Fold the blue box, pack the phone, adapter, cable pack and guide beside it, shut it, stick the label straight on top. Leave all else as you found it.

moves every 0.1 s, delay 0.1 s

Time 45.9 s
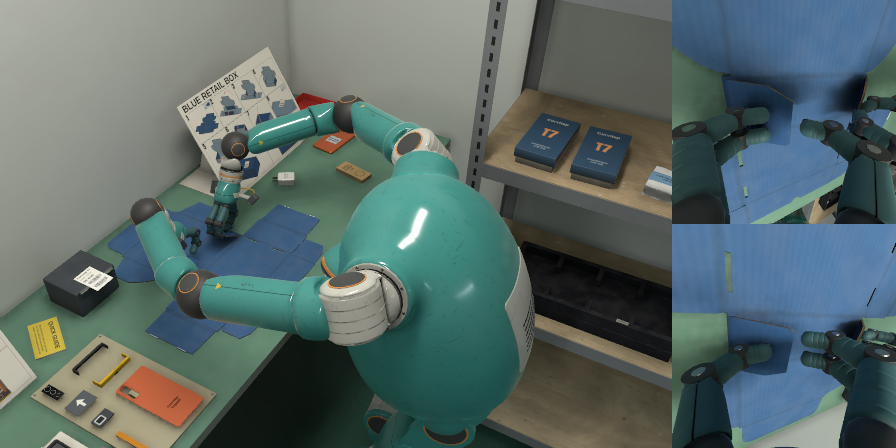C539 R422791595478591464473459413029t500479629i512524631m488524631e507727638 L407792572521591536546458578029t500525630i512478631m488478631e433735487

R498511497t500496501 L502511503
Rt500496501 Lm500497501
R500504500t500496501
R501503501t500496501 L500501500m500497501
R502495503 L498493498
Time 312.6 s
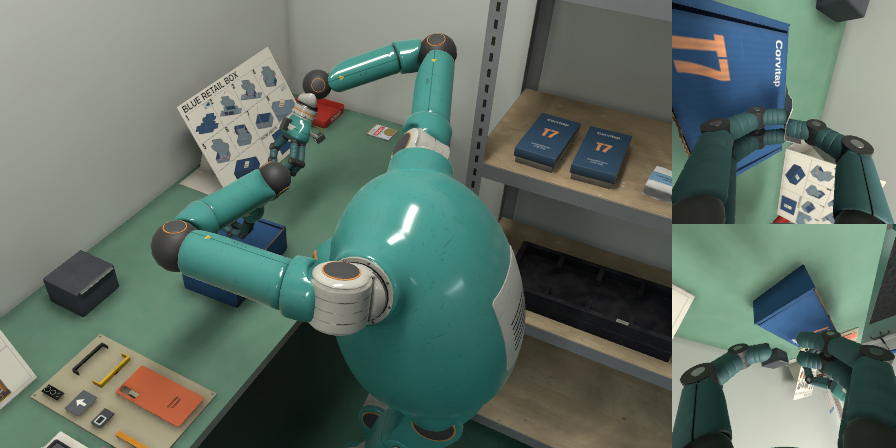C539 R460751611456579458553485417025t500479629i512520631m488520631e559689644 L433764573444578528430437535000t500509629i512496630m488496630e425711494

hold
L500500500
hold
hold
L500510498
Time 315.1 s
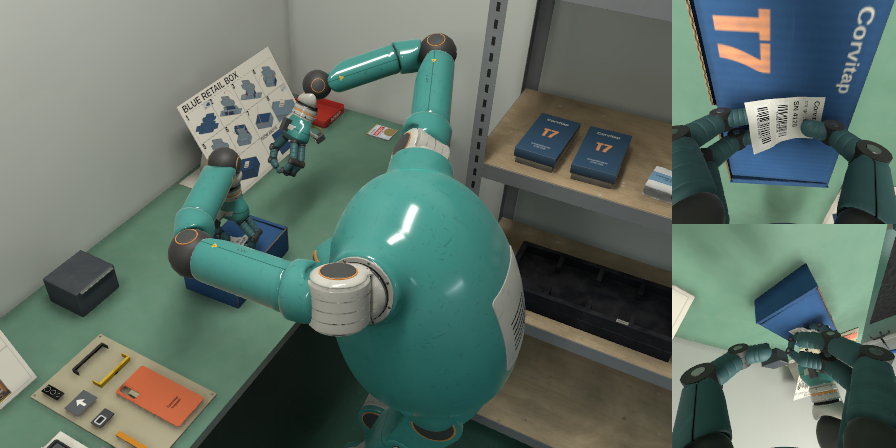C539 R460751611456579458553485417025t500479629i512520631m488520631e559689644 L437780574503600499411504545037t500525630i512467629m488476631e429722500

Lt500500499i500506501
Li500507500
Li500506500m500500499
Li500505500
Li500504501
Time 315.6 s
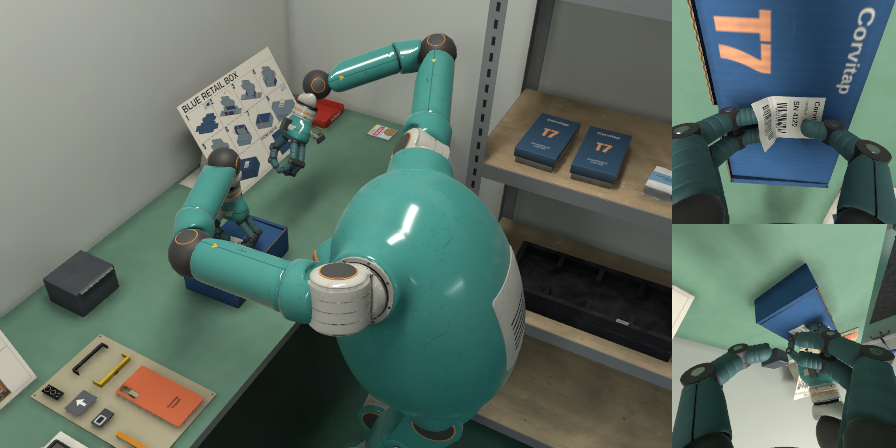C539 R460751611456579458553485417025t500479629i512520631m488520631e559689644 L437780574503600499411503545033t500525629i512474630m488476631e429722500

hold
L500503500498500496500
L501507500495500491500
L501508500496500492500i500499501
Li500497502
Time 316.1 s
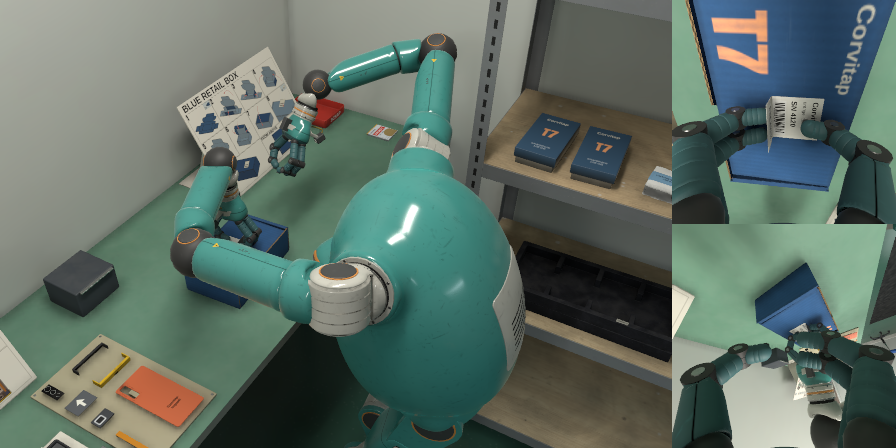C539 R460751611456579458553485417025t500479629i512520631m488520631e559689644 L437781573509599495411510545031t500525629i512479629m488476630e430722502

hold
Lt500501502i500496502
Lt500503503i500494502m500498500
L502504499t500505503i500492502m500497500
L504504498500500500500
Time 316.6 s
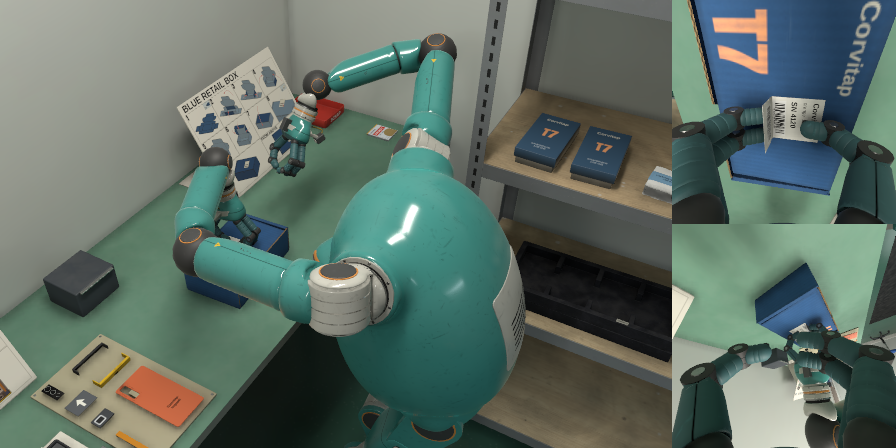C539 R460752610456579458553485417025t500479629i512520631m488520631e559690644 L437781573512599494412513545032t500525628i512476630m488476630e431722502

L505504498500500501500t500510504i500491500m500494500
L505504498500501501500t500507503i500494499m500498500
L505502498t500513506i500488502m500493503
L506500497500500500500t500510505i500492499m500499500
L504499498t500514508i500494505m500493506
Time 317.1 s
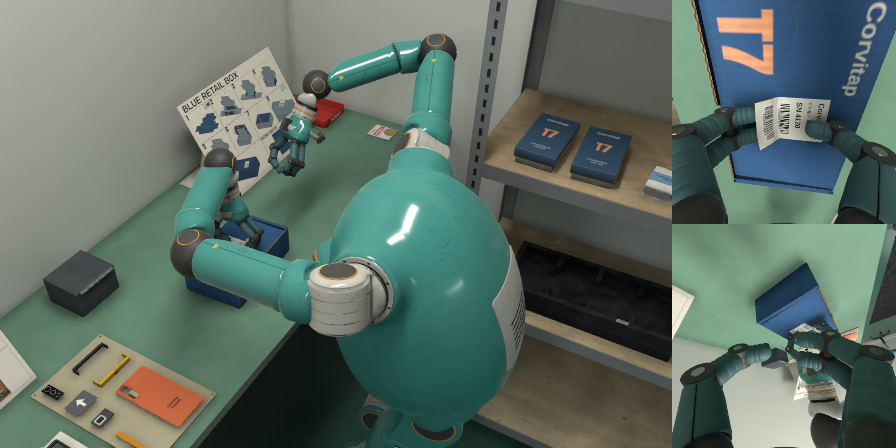C539 R460751610456579458553485417025t500479629i512520631m488520631e559690644 L438781573509599496411510545045t500531629i512467632m488470631e430722501

L503499499500500500500i500500502m500496503
L503498499t500517510i500498508m500495508
L502499498500500501500t500511507i500502502m500499502
L502500498t500513508i500495509m500493509
L501501498500500500500t500505504i500500502m500498502
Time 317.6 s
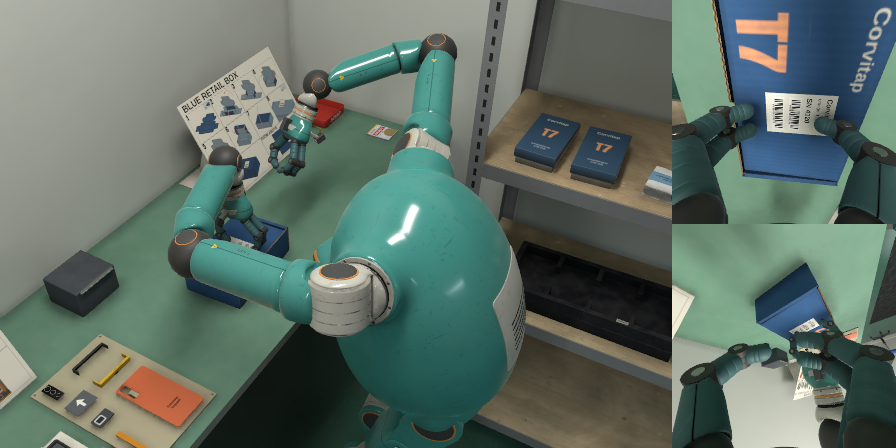C539 R460751610456579458553485417025t500479629i512520631m488520631e559689644 L440778572507600497411507545063t500542638i512461639m488463638e429721500

L501502499500500500500t500507505i500495507m500494507
L501503499t500501500i500501500m500500501
L502503498500500500500t500505501i500492504m500492504
L502504498500500501500t500506501
L502503499t500507502
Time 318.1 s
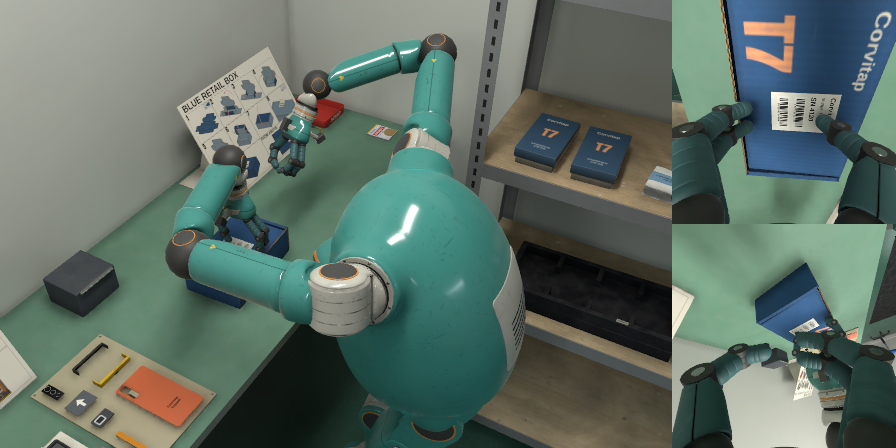C539 R460751611456579458553485417025t500479629i512520631m488520631e559690644 L442777571505600498411505545069t500544642i512458644m488457644e428721499

Lt500507502
Lt500507502
L499503500t500507502
hold
Lt500507501
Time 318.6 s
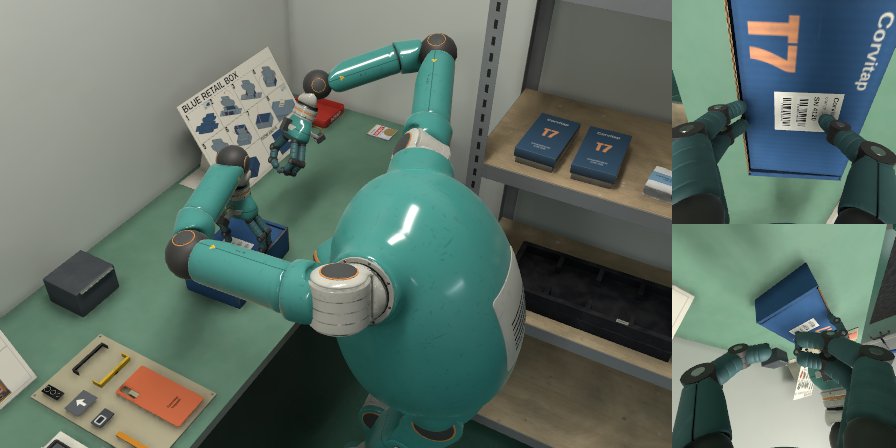C539 R460751610456579458553485417025t500479629i512520631m488520631e559689644 L442777571503600499411504545080t500548645i512451646m488452646e428721498

hold
L498498500
L498489500t500501500i500503500m500503500
L496484502500500501500t500489495i500512492m500512491
L492485504502500504500t500485491i500513490m500513489
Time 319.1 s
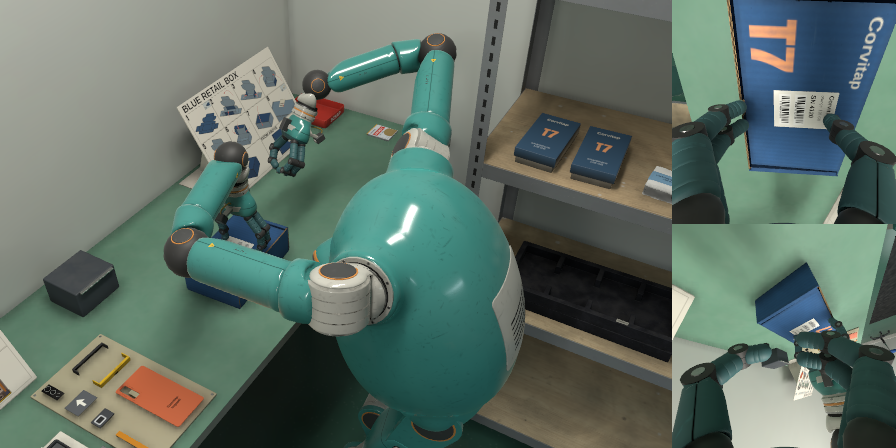C539 R460751611456579458553485417025t500479629i512520631m488520631e559690644 L442774571503600498411504545083t500553646i512452646m488453646e428719498

L487490506505500508500t500488491i500514485m500514485
L483496509506500512500t500492490i500504493m500504493
L481500510506500513500t500491491i500503494m500504495
L480501510507500513500t500493495i500499500m500499500
L480501510507500514500t500497503i500503499m500502499
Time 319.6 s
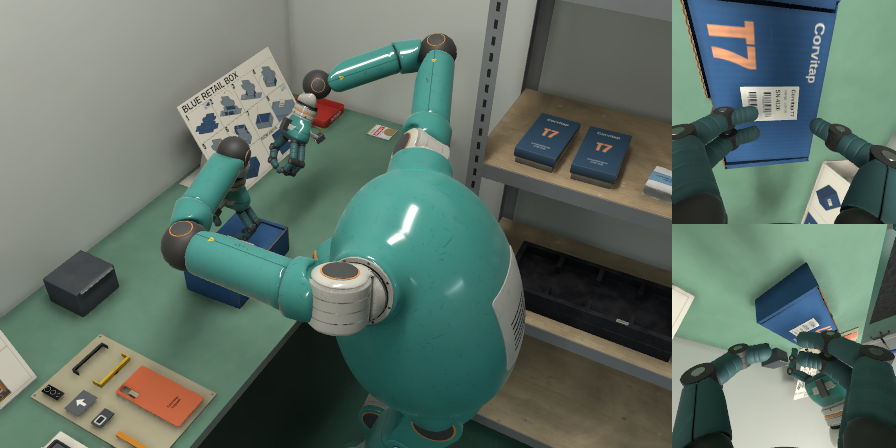C539 R460751611456579458553485417025t500479629i512520631m488520631e559689644 L433770576485599508412483545049t500533632i512467632m488468632e427715498

L481501509507500514500t500505505i500503499m500502499
L484505508507500513500t500502498
L486511507507500512500t500499495
L490516505505500509500t500497496i500501499
L495517503t500496500i500504499m500504499
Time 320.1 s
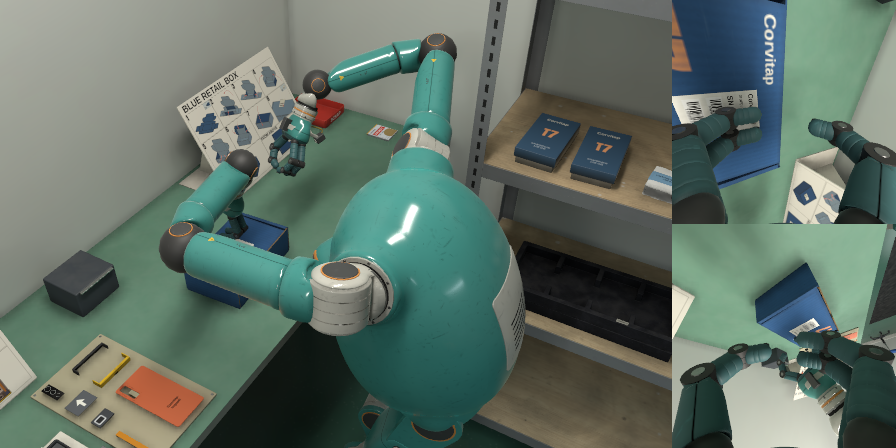C539 R460751611456579458553485417025t500479629i512520631m488520631e559689644 L423774580462590520419457541046t500533631i512470631m488470631e427715497

L499514501501500502500t500499500i500500499m500501500
L500510500t500498499i500503499m500503499
L504507498t500500499i500498501m500498501
L508507495t500500499i500496501m500497501
L513506493i500494502m500494502
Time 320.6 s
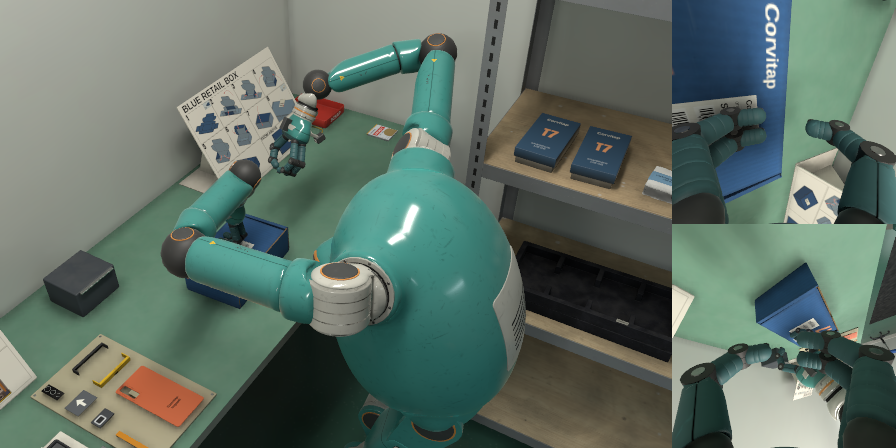C539 R460751610456579458553485417025t500479629i512520631m488520631e559689644 L423778580459589521421454540038t500530630i512475629m488475629e427718497

L516506491i500493502m500493502
L518506490i500492502m500492502
L518506490i500491502m500491502
L518506491i500491502e500500499
L516505491m500492502
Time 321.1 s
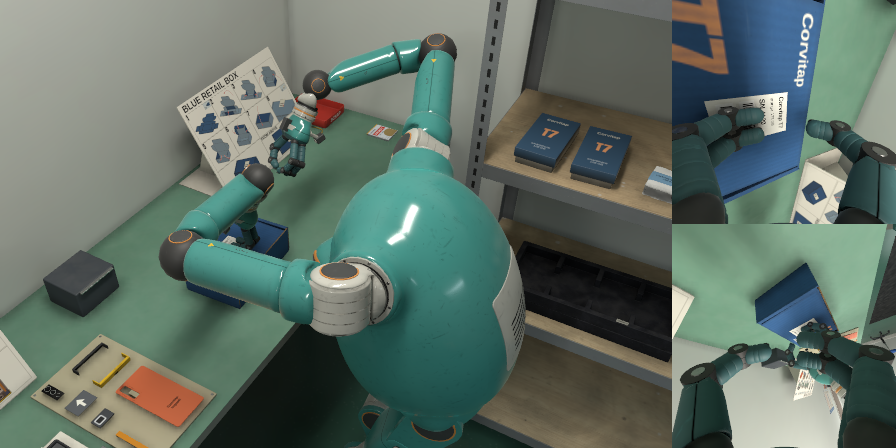C539 R460751611456579458553485417025t500479629i512520631m488520631e559690644 L431778576460589521420455540041t500531629i512472630m488472630e426719496

L512500494i500492502m500492502
L506494496
L502482498
L501471498i500502500m500503500
L498469491501501498500i500505499m500505499
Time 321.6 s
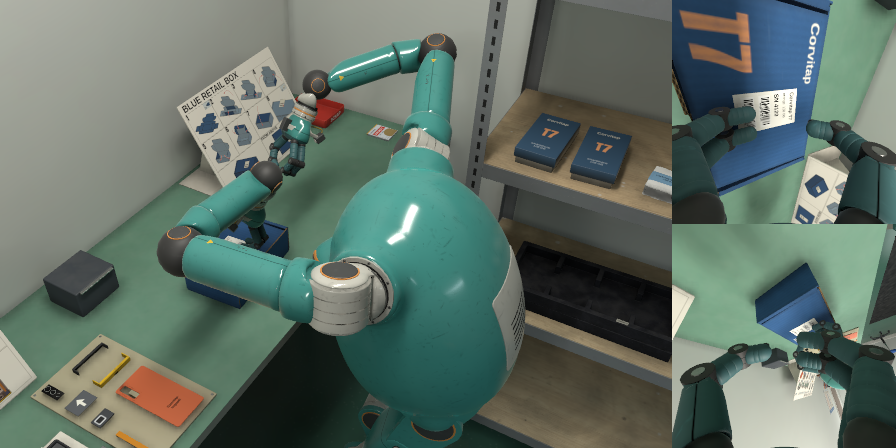C539 R460751611456579458553485417025t500479629i512520631m488520631e559690644 L435773574459589521421454540049t500531629i512464632m488464632e426716495

L493471482501501495500
L487480472502502491500i500504499m500503499
L483490464503503488500
L481496459503503486500
L480497457503503485500
